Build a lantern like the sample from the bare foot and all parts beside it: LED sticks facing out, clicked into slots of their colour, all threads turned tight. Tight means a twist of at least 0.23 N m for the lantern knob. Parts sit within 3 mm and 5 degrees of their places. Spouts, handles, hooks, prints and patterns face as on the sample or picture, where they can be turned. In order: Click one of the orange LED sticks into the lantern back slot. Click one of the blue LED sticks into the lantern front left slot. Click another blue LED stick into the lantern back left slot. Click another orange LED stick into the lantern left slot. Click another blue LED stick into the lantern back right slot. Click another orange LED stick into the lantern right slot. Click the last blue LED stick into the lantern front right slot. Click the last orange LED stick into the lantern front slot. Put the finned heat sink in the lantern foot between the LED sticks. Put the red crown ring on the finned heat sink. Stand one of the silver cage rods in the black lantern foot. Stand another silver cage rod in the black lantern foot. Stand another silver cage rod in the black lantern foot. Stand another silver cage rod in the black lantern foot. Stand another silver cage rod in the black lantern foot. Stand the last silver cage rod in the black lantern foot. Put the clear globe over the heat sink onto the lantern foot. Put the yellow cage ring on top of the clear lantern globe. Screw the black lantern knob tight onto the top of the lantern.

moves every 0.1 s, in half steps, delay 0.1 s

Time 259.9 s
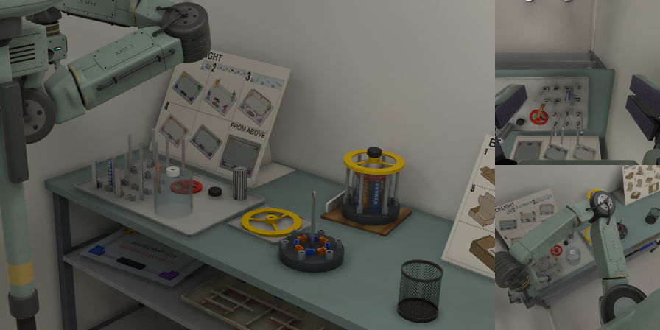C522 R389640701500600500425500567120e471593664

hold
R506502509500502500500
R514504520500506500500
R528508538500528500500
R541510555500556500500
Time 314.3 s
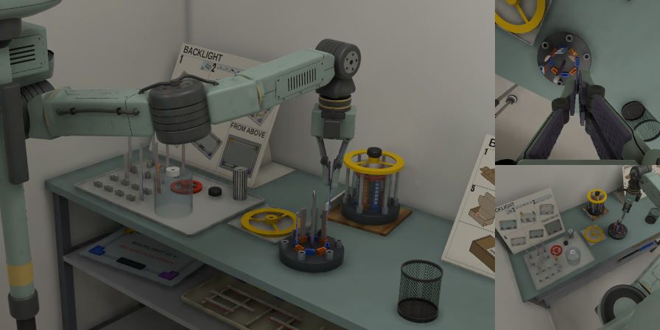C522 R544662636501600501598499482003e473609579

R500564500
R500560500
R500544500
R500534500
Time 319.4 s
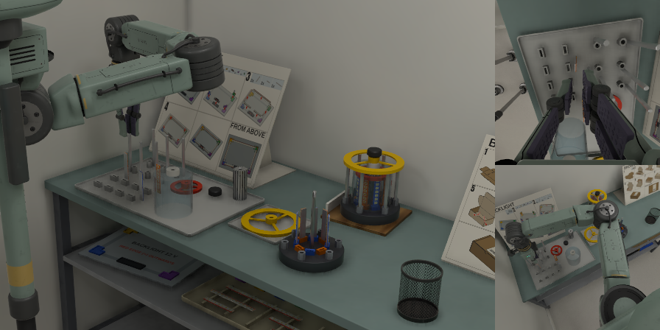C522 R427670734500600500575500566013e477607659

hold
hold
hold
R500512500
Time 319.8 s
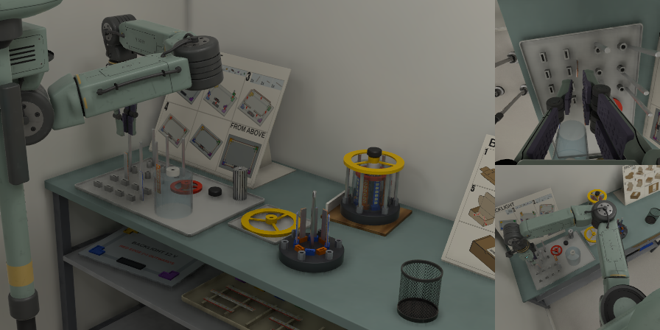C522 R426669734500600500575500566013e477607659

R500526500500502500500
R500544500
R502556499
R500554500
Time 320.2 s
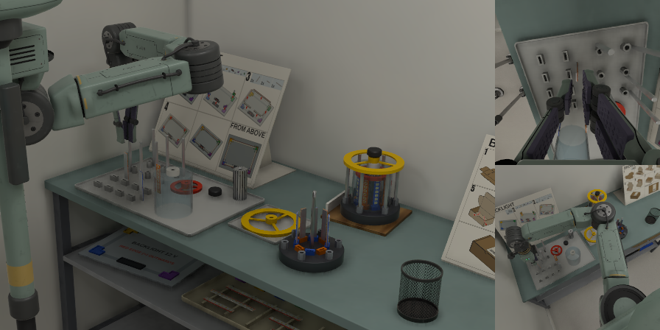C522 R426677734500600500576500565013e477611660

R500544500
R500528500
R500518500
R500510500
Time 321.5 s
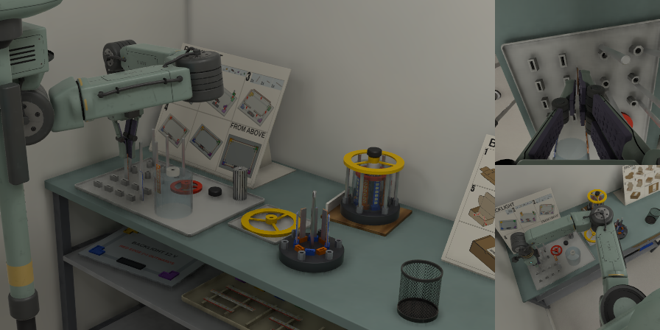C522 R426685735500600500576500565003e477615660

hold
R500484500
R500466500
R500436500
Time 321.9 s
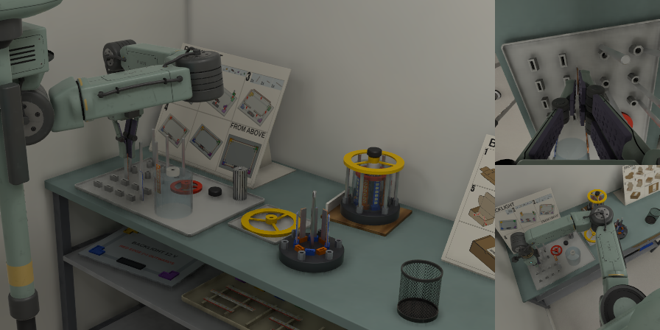C522 R426683735500600500576500565003e477613660

R500412500500502500500e495460498
R502384499500504500500e495452493
R506374493498506501500e495444487
R526386468498514501500
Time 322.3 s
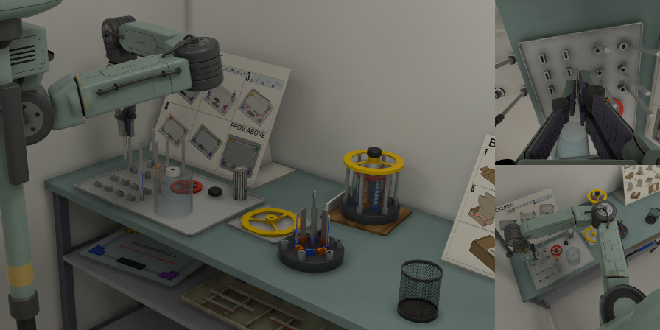C522 R426663734500600501577500564003e476603658

R550416437498524501500
R571458412500534500500
R585486398500542500500
R587506395498544501500
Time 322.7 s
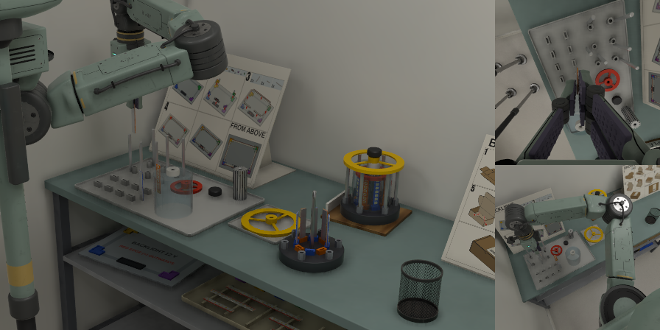C522 R437649721500600501587499548003e481597638

R587510395498544501500
R589512392498546501500
R587510393498546501500
R587510395498546501500e483516375
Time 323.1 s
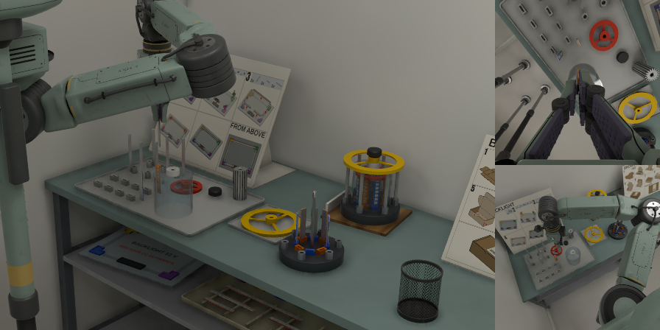C522 R455650699500600501598500519003e482599610

R587510395497546499500e476518378
R587510393499546498500
R587508393499544498500
R586508395498544501500
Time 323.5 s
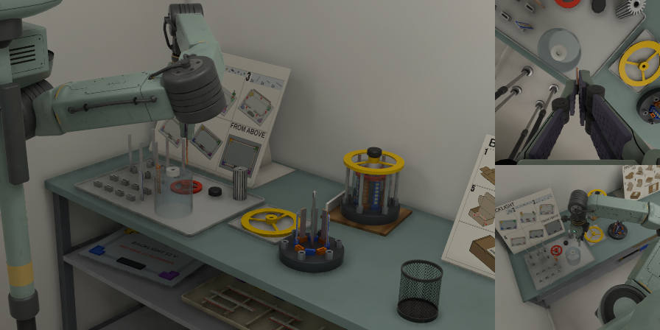C522 R473652677500600501599500486003e475603585

R587508395498544501500
R589508394497546499500
R587508399499544498500
R593508403499544498500
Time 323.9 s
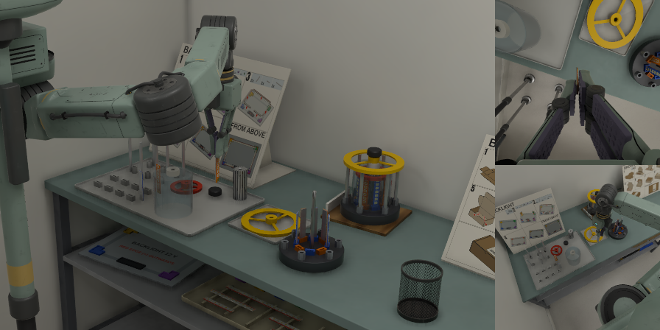C522 R491654656500600500590500456003e465605568

R602508408500544500500
R611508422498544501500
R618508434497542499500
R618508451499536496500
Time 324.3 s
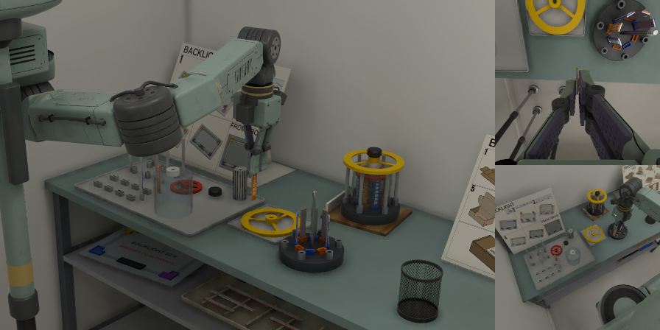C522 R512655638499600501572501430003e463606564

R615506465499528496500
R604506481499518498500
R587504492499510498500
R559504498
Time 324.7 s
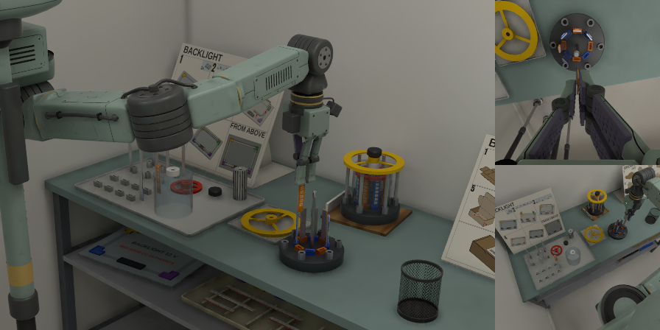C522 R534657631499600500558501418003e469607572

R539502502
R519502503
R506500504
hold
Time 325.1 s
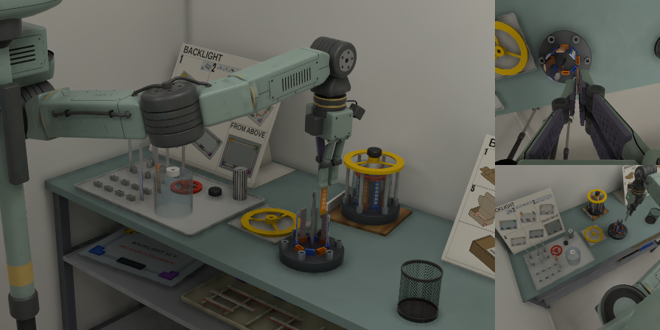C522 R541657631500600500557500418003e471607575

hold
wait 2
R500512500
R500526500
R502548499
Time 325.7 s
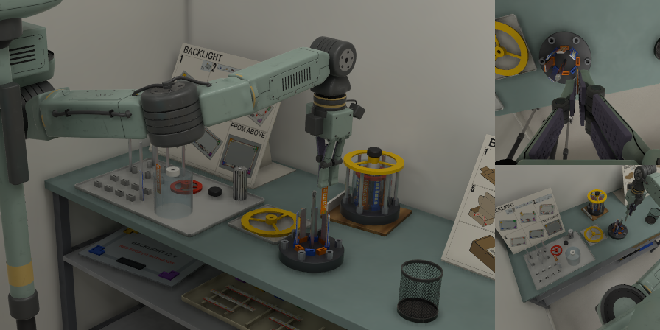C522 R541658631500600500557500418003e471608575

R502560499
R500562500
R500558500
R500542500
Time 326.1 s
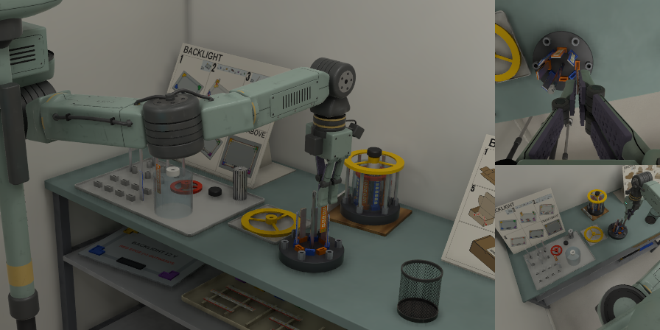C522 R541672631500600500557500418003e471614574

R500532500499500498500e498526494
R500524500e499518496
R498520501
R500518500
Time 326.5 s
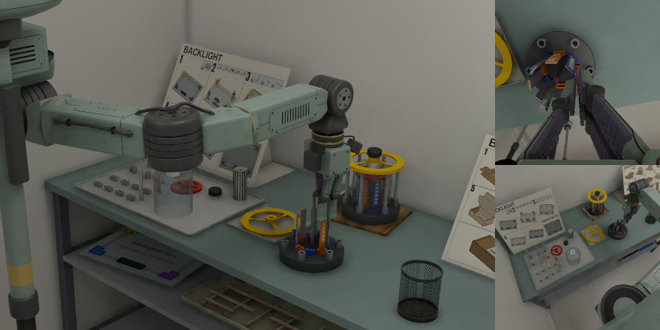C522 R541677631501600500557499418003e471617573

R500518500
R500522500
R500522500
R500520500
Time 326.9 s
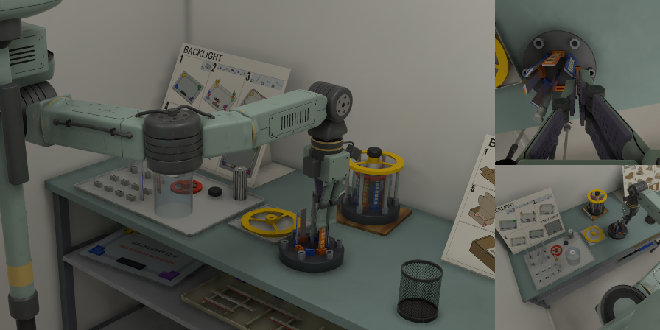C522 R541679631501600500557499418003e471618573

R501518502
R501514502
R500508500
R500502500
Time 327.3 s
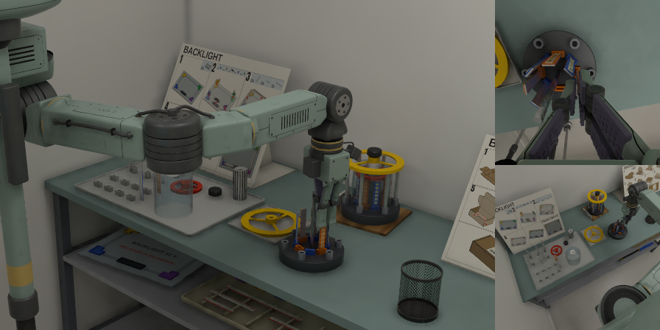C522 R541679631501600500557499418003e471618574

R500498500
R500496500
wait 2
R500496500500500500510
R500496500500500500503
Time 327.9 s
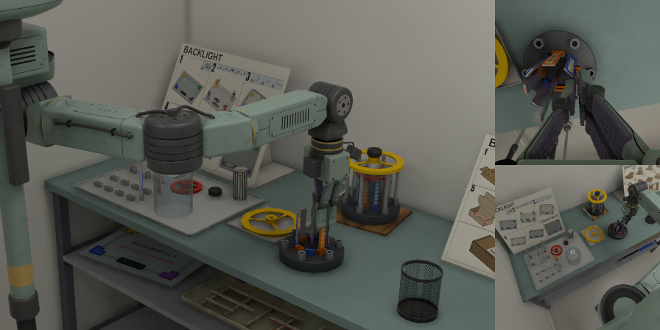C522 R541679631501600500557499418003e471618573

R500490500
R500480500
R500456500
R500428500
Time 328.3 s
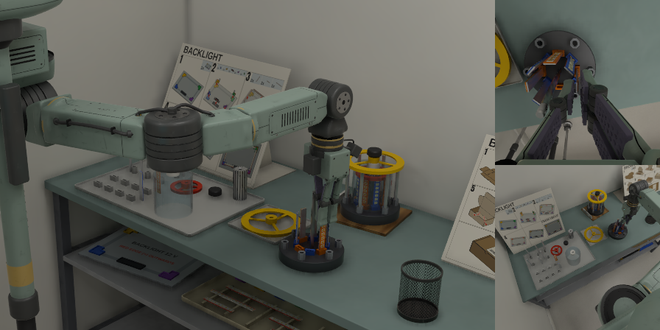C522 R541676631501600500557499418008e471616573

R485412510500494500500
R459410531500486500500
R430434551501474502500
R410470566501462502500
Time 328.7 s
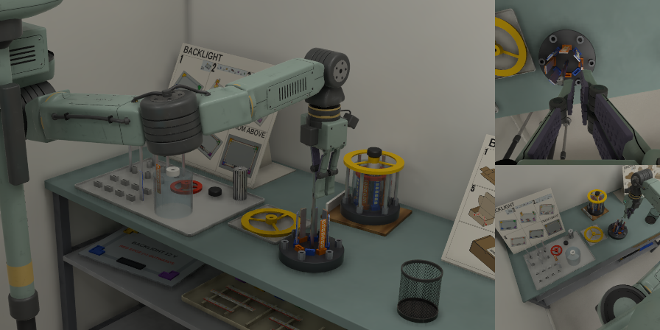C522 R536658635501600500563499422008e469607573

R397504573501454502500
R393516577498450501500e501512497
R393518579499448503505
R394518580501448502500
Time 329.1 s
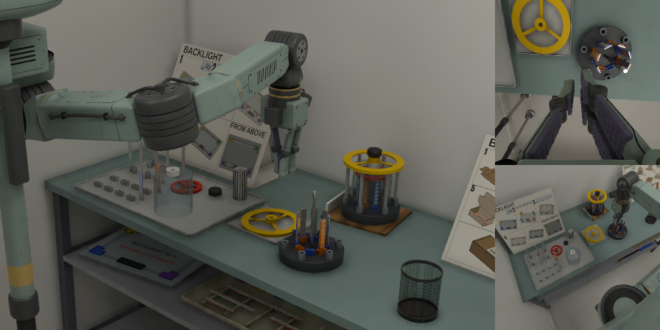C522 R515658649502600499584498446008e469608573

R391520579501448502500
R391518579501448502500
R390518580501446502500
R393518579501448502500
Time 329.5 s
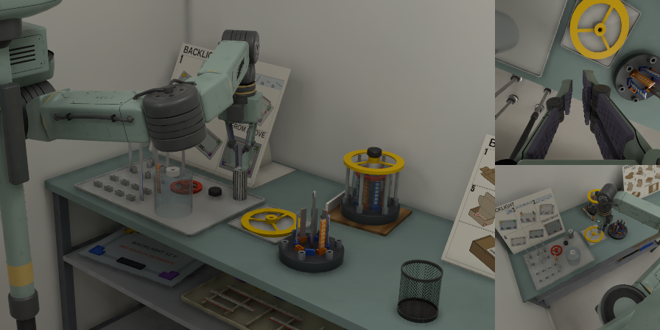C522 R493661665501600500598499480013e473609579

R390518580501448502500
R391516579501448502500
R391518579501448502500e534512587
R393518579501448502500e532512597
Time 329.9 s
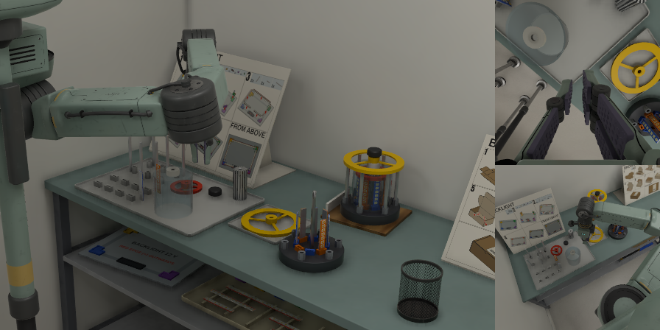C522 R471665682501600500598499518013e480610595

R396516575501452502500e526508604
R399514572501458502500e519504609
R412512565501470502500e512504603
R427512555501482502500
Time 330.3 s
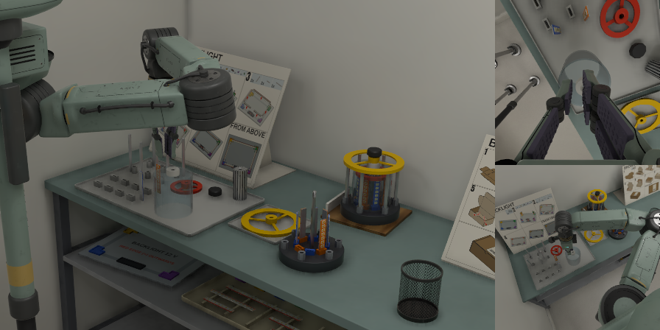C522 R450668697501600500588500548013e485611616

R447508540500492500500
R463506527
R478502515
hold
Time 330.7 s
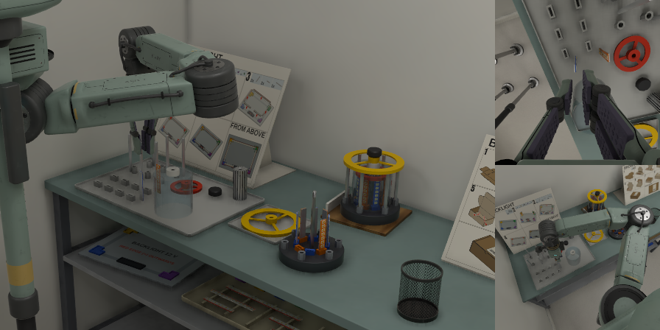C522 R440670704501600499585500553013e485610627

R498500501
hold
hold
R501512502501498502500
